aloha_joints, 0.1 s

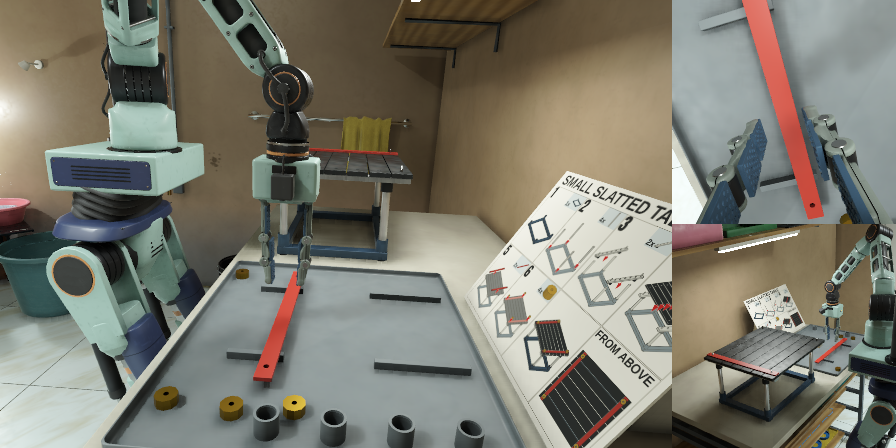R joints 68 43 38 114 -43 38 -91, 380 -269 98, 0 0 -100, 100 -1 0, 38. Torso joints 418. Base. Camera 474 -890 362, -2 96 -28, 100 4 5
[1.195, 0.749, 0.670, 1.994, -0.754, 0.668, -1.591, 0.28, 0.418, 0.000, 0.000, 0.000]

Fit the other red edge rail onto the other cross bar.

[1.189, 0.755, 0.663, 1.994, -0.760, 0.661, -1.586, 0.28, 0.418, 0.000, 0.000, 0.000]
